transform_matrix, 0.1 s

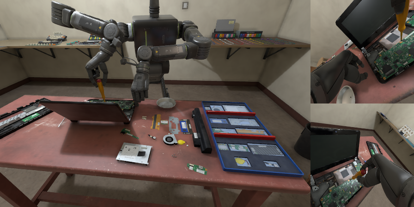R 489 -326 141, 11 0 -99, 31 -95 3, 7, tips 15 31 124, 15 61 126, 7 45 63, -10 43 56, -22 41 51. L 520 -161 44, 0 0 -100, -94 34 0, 9, tips 15 -30 125, 15 -64 126, 6 -43 75, -10 -40 66, -21 -39 60. Base. Camera 1098 -164 399, -83 12 -54, 16 99 -2
right matrix: 0.943 0.315 0.110 0.489 0.317 -0.949 0.002 -0.326 0.105 0.033 -0.994 0.141; gripper: 0.007; thumb: 0.015 0.031 0.124; index: 0.015 0.061 0.126; middle: 0.007 0.045 0.063; ring: -0.010 0.043 0.056; little: -0.022 0.041 0.051
left matrix: -0.341 -0.940 0.001 0.520 -0.940 0.341 0.002 -0.161 -0.003 0.000 -1.000 0.044; gripper: 0.009; thumb: 0.015 -0.030 0.125; index: 0.015 -0.064 0.126; middle: 0.006 -0.043 0.075; ring: -0.010 -0.040 0.066; little: -0.021 -0.039 0.060
base: 0.000 0.000 0.000

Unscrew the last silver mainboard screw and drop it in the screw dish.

right matrix: 0.674 0.733 0.095 0.492 0.731 -0.680 0.056 -0.327 0.106 0.032 -0.994 0.140; gripper: 0.000; thumb: 0.016 0.040 0.122; index: 0.017 0.051 0.123
left matrix: -0.341 -0.940 0.000 0.521 -0.940 0.341 0.003 -0.161 -0.003 0.001 -1.000 0.044; thumb: 0.015 -0.029 0.124; middle: 0.006 -0.044 0.074; ring: -0.010 -0.039 0.066; little: -0.021 -0.039 0.059
